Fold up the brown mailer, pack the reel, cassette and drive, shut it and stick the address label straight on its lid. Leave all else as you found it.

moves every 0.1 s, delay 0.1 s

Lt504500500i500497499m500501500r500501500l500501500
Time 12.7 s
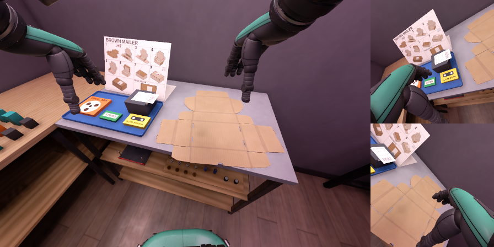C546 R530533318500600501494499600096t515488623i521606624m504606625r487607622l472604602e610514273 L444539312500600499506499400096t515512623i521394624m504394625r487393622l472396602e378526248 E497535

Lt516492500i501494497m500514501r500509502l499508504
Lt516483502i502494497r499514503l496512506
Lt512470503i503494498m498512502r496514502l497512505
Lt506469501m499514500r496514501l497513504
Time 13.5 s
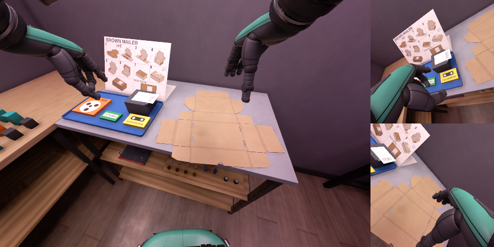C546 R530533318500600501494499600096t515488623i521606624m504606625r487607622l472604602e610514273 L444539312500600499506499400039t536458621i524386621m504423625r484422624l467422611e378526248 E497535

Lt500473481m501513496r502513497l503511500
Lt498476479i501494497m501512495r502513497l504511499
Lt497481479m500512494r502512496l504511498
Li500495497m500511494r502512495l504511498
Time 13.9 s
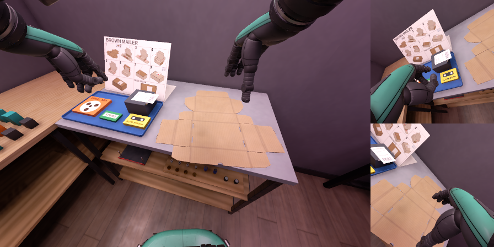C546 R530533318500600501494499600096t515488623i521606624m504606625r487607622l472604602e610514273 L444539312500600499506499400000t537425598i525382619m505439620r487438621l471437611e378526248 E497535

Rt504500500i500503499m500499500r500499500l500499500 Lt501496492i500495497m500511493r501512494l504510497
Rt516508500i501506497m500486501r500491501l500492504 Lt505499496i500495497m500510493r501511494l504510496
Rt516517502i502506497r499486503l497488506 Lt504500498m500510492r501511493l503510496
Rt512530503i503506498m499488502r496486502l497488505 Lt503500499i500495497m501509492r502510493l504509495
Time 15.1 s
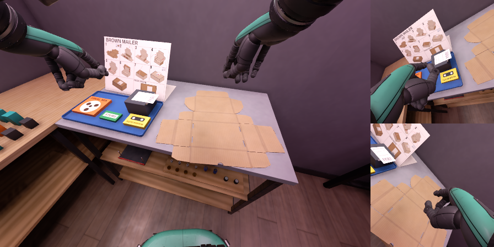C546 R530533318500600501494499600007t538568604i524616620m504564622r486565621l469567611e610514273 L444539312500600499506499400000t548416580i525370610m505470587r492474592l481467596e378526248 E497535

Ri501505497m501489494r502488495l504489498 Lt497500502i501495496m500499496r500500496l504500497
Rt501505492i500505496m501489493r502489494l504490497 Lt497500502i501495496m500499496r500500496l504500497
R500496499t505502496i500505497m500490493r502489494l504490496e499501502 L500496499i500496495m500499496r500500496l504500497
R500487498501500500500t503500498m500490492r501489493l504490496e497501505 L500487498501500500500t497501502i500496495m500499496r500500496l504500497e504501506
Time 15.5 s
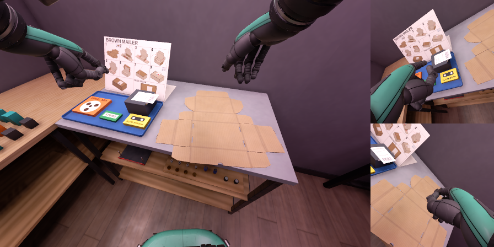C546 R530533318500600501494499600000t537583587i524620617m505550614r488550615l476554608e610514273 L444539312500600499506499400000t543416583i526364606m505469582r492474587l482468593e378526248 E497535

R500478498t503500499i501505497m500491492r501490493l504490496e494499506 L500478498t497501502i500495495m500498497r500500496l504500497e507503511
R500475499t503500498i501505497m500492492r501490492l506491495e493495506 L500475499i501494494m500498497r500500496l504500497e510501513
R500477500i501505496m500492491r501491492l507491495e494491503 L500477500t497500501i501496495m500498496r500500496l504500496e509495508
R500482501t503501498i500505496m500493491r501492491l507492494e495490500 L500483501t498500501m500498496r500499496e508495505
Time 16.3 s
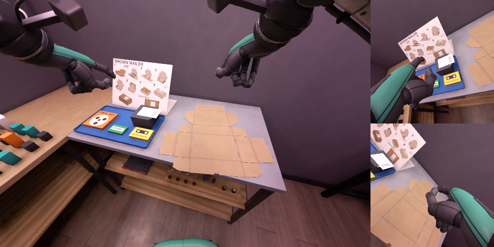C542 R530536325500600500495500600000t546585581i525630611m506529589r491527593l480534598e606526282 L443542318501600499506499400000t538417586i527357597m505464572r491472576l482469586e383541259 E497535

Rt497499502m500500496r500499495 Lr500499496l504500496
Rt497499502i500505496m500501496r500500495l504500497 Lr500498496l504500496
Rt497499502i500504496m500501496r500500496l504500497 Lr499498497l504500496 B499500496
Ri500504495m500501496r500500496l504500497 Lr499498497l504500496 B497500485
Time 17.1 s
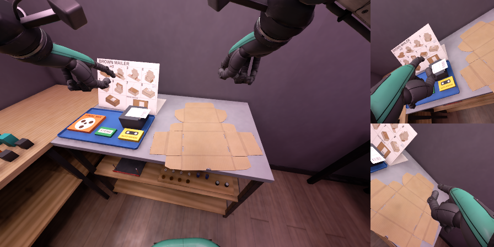C543 R530536325500600500495500600000t539583586i526636606m506531580r492526582l482532591e605525284 L443542318501600499506499400000t538417586i527357597m505464572r491467567l484470579e382541257 E497535

Ri501504495m500502496r500501496l505499496 Ll502500496 B488501435
R499500500i500504495m500502496r500501496l505499496 Ll502500496 B489501443
Ri500504495m500502496r499501496l504500496 L499500501l501500496 B492500456
Rm500502497r499501496 B495500473
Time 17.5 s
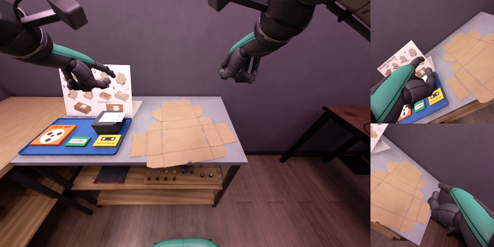C542 R530535325499600501495499600000t538583586i526638603m506534575r492528577l483531588e605526284 L443541318500600499506499400000t538417586i527357597m505464572r491467566l483470575e382541258 E497535

Ri501504495r499501496l504500496 Ll501499497
Ri501504495r500502496l504500496 Ll501499497
Rr500502497l504500496 Ll500499497
Ri500504495r500502497l504500496 Ll500499497
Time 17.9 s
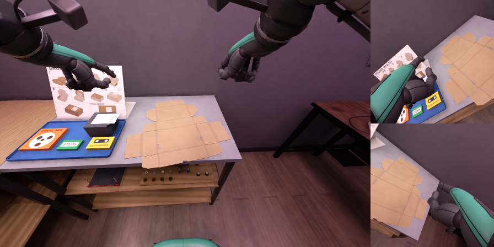C542 R530536325500600501495499600000t538583586i526639602m506536572r491530571l483531584e606526281 L443541318501600499506499400000t538417586i527357597m505464572r491467566l482470572e383541259 E497535

Ri500504495r499502497l504500496 Ll501499497
Rr499502497l503500496 Ll501499496
Ri501504495l503500496
Rl503500496 Ll501499497
Ri501504495l503500496 Ll500499497
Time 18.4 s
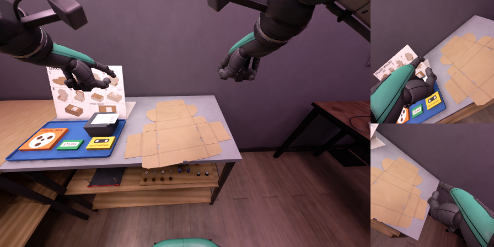C542 R530535325500600501495499600000t538583586i527641600m506536572r491533567l484530580e606526281 L443541318501600499506499400000t538417586i527357597m505464572r491467567l481469567e383541259 E497535

Ri500504495l502500496 Ll500499497
Ri500504495 Ll501499497 E500501
Ri500504495l502501496 Ll501498497 E504510
E509523
Ri500501498l502501496 E512530
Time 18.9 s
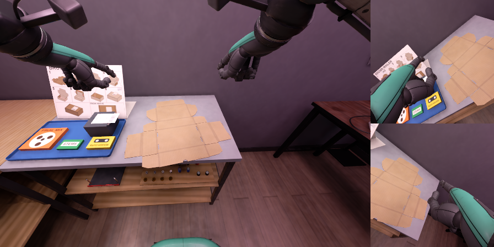C543 R531535325500600501495499600000t538583586i527646595m506536572r491534566l483530576e606525281 L444541319501600499506499400000t538417586i527357597m505464572r491467567l481467563e383541260 E498536

Rr500499501l502500496
Ri500498502
Ri500498503l501500496
hold
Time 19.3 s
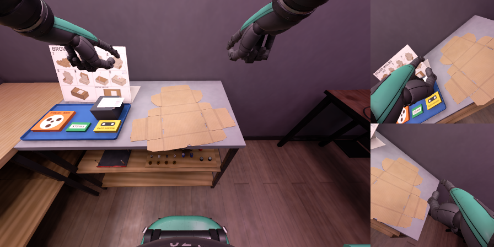C549 R534533325500600501499499600000t538583586i527645594m506536572r491534566l483530574e608523278 L447539322501600499502499400000t538417586i527357597m505464572r491467567l481466562e385539265 E500541

Rl501501497
Rl501501497
Ri500500499l501501497
Rl501501497 L500500500
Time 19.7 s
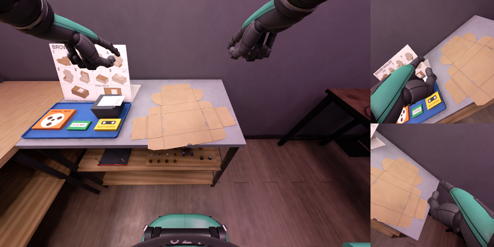C549 R534533325500600501499499600000t538583586i527644597m506536572r491533567l481530570e608523278 L447539322501600499502499400000t538417586i527357597m505464572r491467567l481466562e385539266 E500541

Ri500500499l501501497 L500502503
Rl501501497 L501506509e504508504
Ri500500501l501501497 L502512518500501499500e509517508
Rl501501497 L502520526499501498500e514526511
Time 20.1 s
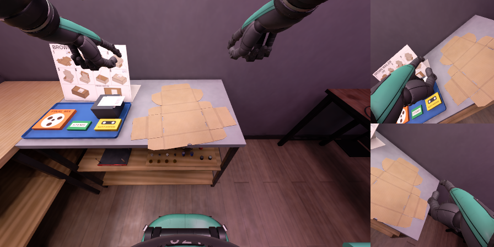C549 R534533325500600501499499600000t538583586i527644596m506536572r491533567l481531567e608523279 L448541325501600499502499400000t538417586i527357597m505464572r491467567l481466562e385540267 E500541

Rl501501497 L501530532498500498500e516534510
Rl501502497 L499541535497499498500e521541508
Ri500501499 L497552535496498498500e524547504
Rl501501498 L494562531495497499500e526550498
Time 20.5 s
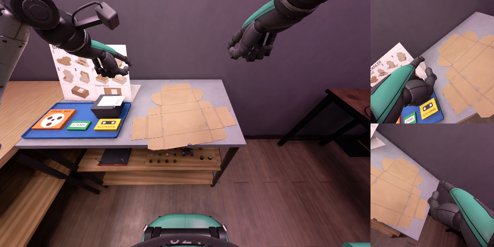C549 R534533325500600501499499600000t538583586i527644597m506536572r491533567l481533564e608523278 L448555338504600495502495400000t538417586i527357597m505464572r491467567l481466562e392553271 E500541

L492570524493496500500e527550492
Ri500501499 L490573515492496502500e527546486
L490571506491496502500e525541483
Ri500501499 L490563500492496503500e521533483
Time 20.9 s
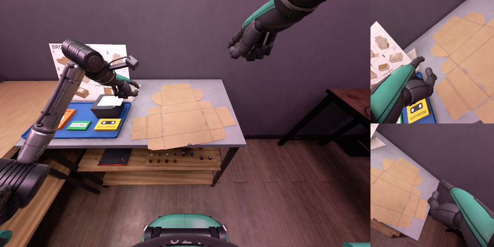C549 R534533325500600501499499600000t538583586i527645595m506536572r491533567l481533563e608523278 L444583346505599485507484401000t538417586i527357597m505464572r491467567l481466562e403573268 E500541

L492549496493497503500e516525486
L495530496496498502500e510515490
L498513498
L500503499
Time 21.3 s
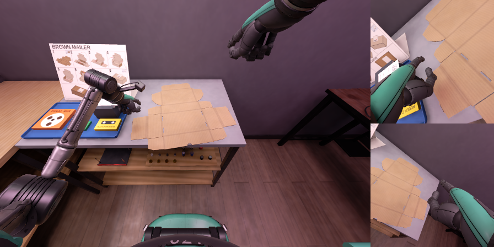C549 R534533325500600501499499600000t538583586i527646595m506536572r491533567l481533563e608523278 L441601344503597476511476404000t538417586i527357597m505464572r491467567l481466562e410584262 E500541

hold
hold
hold
R499500500
R496502499499500503500
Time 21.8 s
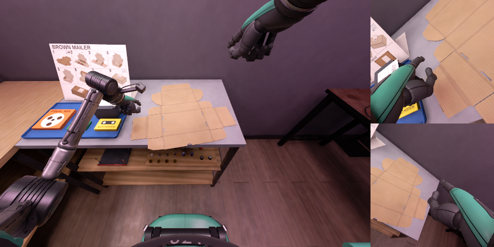C549 R534533325500600501499499600000t538583586i527646595m506536572r491533567l481533563e608523278 L441601344503597476511476404000t538417586i527357597m505464572r491467567l481466562e410584262 E500541

R491504498497500506500
R486507496494500510500
R481509494492501513500
R476510492489502517500
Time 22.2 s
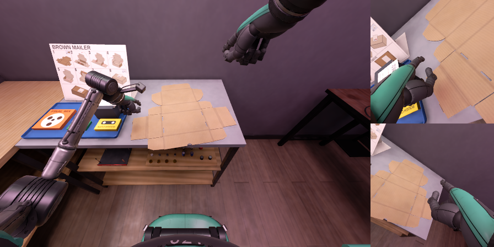C549 R529535324490599495499505600000t538583586i527646595m506536572r491533567l481533563e608525279 L441601344503597476511476403000t538417586i527357597m505464572r491467567l481466562e410584262 E500541

R471510490486503521500
R467509488483504524500e499513502
R464506485479505527500
R462501483474507530500
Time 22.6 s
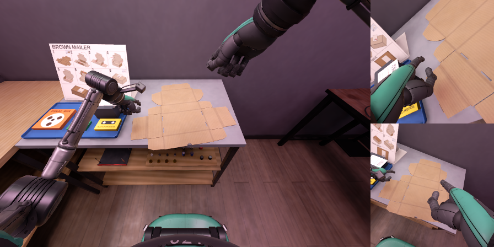C549 R514539317456585472498530595000t538583586i527646595m506536572r491533567l481533563e607531280 L441601344503597476511476404000t538417586i527357597m505464572r491467567l481466562e410584262 E500541

R461495483469510533500
R462489483464512534500
R465482486458514535500
R470474492452515536500
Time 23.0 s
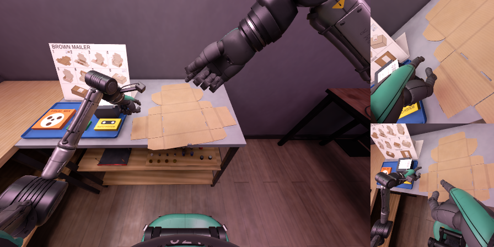C549 R499535310424544453490565576000t538583586i527646595m506536572r491533567l481533563e606538281 L441601344503597476511476404000t538417586i527357597m505464572r491467567l481466562e410584262 E500541

R477468501445516536500
R485464512439517536500
R496465525433516536500
R507470539427515536500
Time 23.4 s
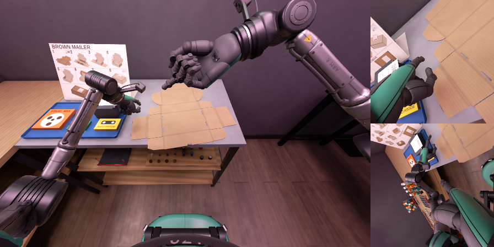C549 R490516314413457477455589504000t538583586i527646595m506536572r491533567l481533563e603554279 L441601344503597476511476404000t538417586i527357597m505464572r491467567l481466562e410584262 E500541

R518480553423513536500
R527495565421511536500
R532512572421510537500
R533528573425511536500e491529485
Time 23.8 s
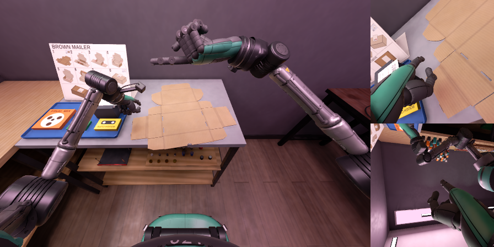C549 R500512343445439557419522445000t538583586i527646595m506536572r491533567l481533563e602566273 L441601344503597476511476404000t538417586i527357597m505464572r491467567l481466562e410584262 E500541

R531539568433513534500e488526488
R527544559442515532500e488520493
R523543550451517529500e487515498
R520541542459519526500e486511502
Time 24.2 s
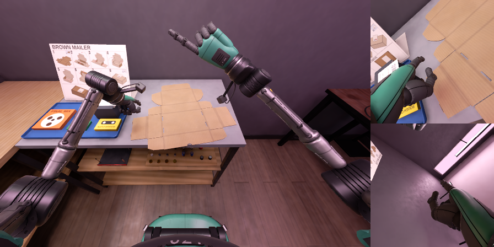C549 R511529367474484595418452470000t538583586i527646595m506536572r491533567l481533563e598573270 L441601344503597476511476404000t538417586i527357597m505464572r491467567l481466562e410584262 E500541

R520534535466521525500e486507505
R520528527472523525500e486505507
R521523520477524525500e485504509
R523518514482525526500e485502509
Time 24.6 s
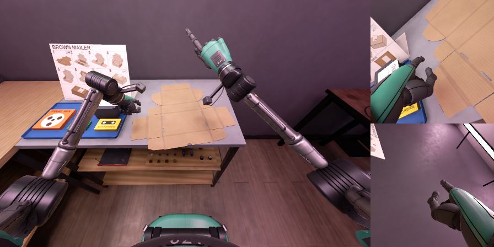C549 R520544381500526596440423521000t538583586i527646595m506536572r491533567l481533563e593577272 L441601344503597476511476403000t538417586i527357597m505464572r491467567l481466562e410584262 E500541

R524515509487526527500e485501510
R524512503491527527500e485501510
R525511498493528527500e484501510
R526510494495528527500e484500510
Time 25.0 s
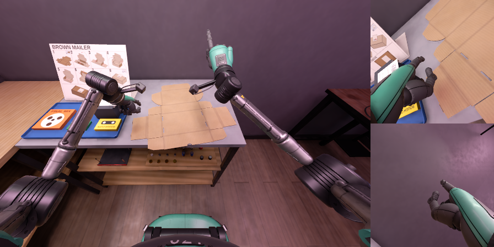C549 R531552384518548586485415550000t538583586i527646595m506536572r491533567l481533563e587577275 L441601344503597476511476404000t538417586i527357597m505464572r491467567l481466562e410584262 E500541

R528513491496529525500e484499509
R531521490492530522500e484499509
R534535490482528519500e484499509
R532549491469521515500e486500507
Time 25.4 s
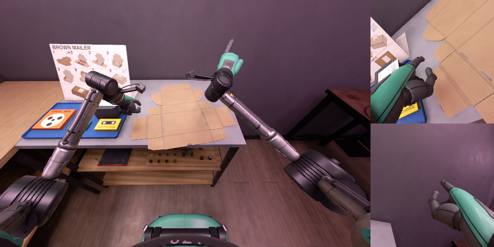C549 R543561380531565570536424555000t538583586i527646595m506536572r491533567l481533563e581578278 L441601344503597476511476403000t538417586i527357597m505464572r491467567l481466562e410584262 E500541

R524554492462510510500
R514548493462499507500
R507541492466491506500
R502534491471487507500
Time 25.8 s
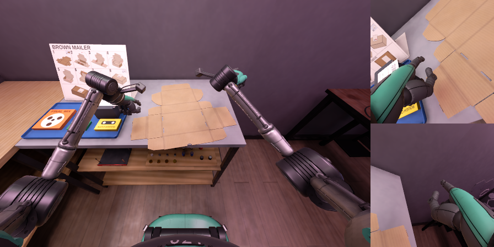C549 R552583375526593526550465579000t538583586i527646595m506536572r491533567l481533563e577578280 L441601344503597476511476404000t538417586i527357597m505464572r491467567l481466562e410584262 E500541

R499528491475486509500e497502500
R497523491479485510500e496503500
R495519491482485509500e497502499
R495515492486486509500e499501500
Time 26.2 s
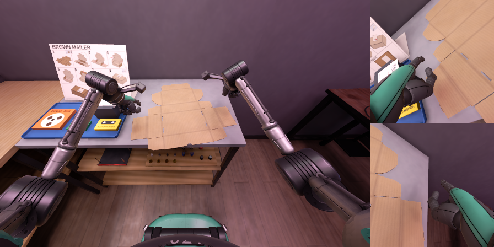C549 R551594370512599496534500594000t538583586i527646595m506536572r491533567l481533563e576578280 L441601344503597476511476404000t538417586i527357597m505464572r491467567l481466562e410584262 E500541

R495511492488487509500e499500500
R495508493491488508500 L500500500
R495505494493490507500
R496504495495492506500
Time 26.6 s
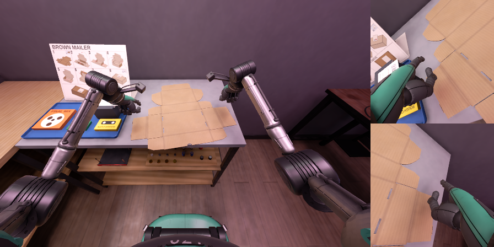C549 R548599367503598481515518597000t538583586i527646595m506536572r491533567l481533563e575579280 L441601344503597476511476404000t538417586i527357597m505464572r491467567l481466562e410584262 E500541

R497503497496494505500
R498501498498496503500
R499500499
hold
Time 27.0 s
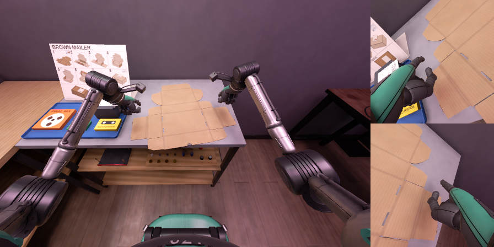C549 R547600365499597476506524597000t538583586i527646595m506536572r491533567l481533563e576579279 L441601344503597476511476404000t538417586i527357597m505464572r491467567l481466562e410584262 E500541

hold
R500511502 L499511502
R499523505 L499524505499500500500
R498531506 L499531506
R498529506500500501500 L499529506
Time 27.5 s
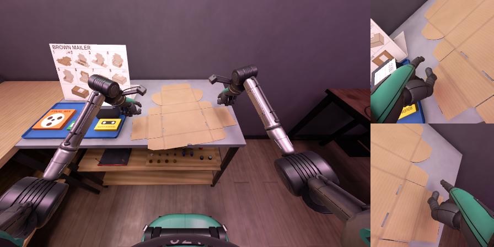C549 R547605366499597476506524597000t538583586i527646595m506536572r491533567l481533563e575580279 L441606345503597476511476404000t538417586i527357597m505464572r491467567l481466562e411585261 E500541

R499523503 L499523503
R500516500 L500517501
R501513499 L500513500
R501512499 L500511500
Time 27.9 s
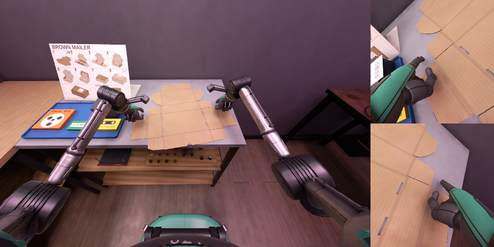C549 R546615368498597476506524597000t538583586i527646595m506536572r491533567l481533563e574581277 L441616346503597475511475404000t538417586i527357597m505464572r491467567l481466562e412586259 E500541

R500508500 L500507500
Ri500501499 L500503500
Ri501502497
Ri501503495 Li499501502
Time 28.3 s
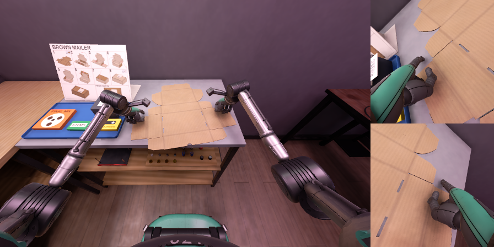C549 R546618368498597477506524597000t538583586i527646594m506536572r491533567l481533563e574582277 L441619347503597476511476404000t538417586i527356596m505464572r491467567l481466562e412587259 E500541

Ri501503495 Li499503504
Ri501503495 L500502500i499504505
Ri501503495 L500505500
Ri501503495
Ri500501498 Li500503503
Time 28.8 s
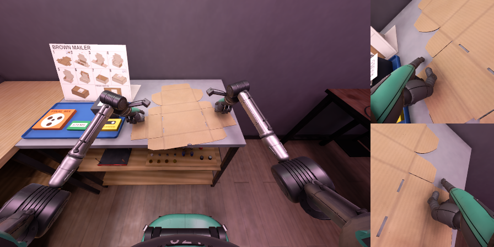C549 R546618368498597476506524597000t538583586i528648590m506536572r491533567l481533563e574582277 L441619347503597477511477403000t538417586i526357597m505464572r491467567l481466562e412587258 E500541

Ri499499502 L499504499i500503502
R500500501i499498503 Li501502501
R500500499i499499501 L500503498i501502502
R501500491i499499502 L500503490498501500500i501502503
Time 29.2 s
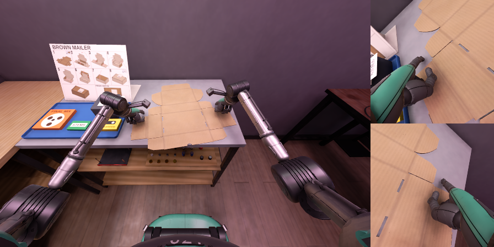C549 R546618368498597476506524597000t538583586i527648591m506536572r491533567l481533563e574582277 L441619347503597478511477403000t538417586i527356596m505464572r491467567l481466562e412588258 E500541

R502499482499501500500i499497504 L501502481i501504505
R504499475i499494507 L502502478i501504505
R504500472i500494508 L502502479i500504505
R505501470i500494507 L502502482i499504505
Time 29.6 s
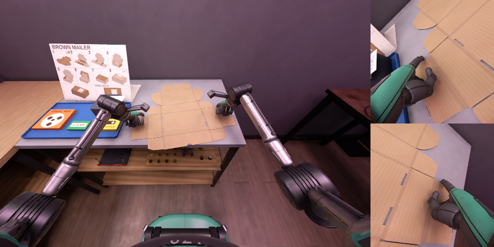C549 R547618361498597476507524597000t538583586i526646594m506536572r491533567l481533563e577585272 L441619341503597478510478403000t538417586i528355595m505464572r491467567l481466562e410589253 E500541

R504501470i501494506 L502502484i498504506
R504501470i501498502 L502502485i497505507
R504502470 L502502485i497508509
R504502470i499499500 L502502485i498504505
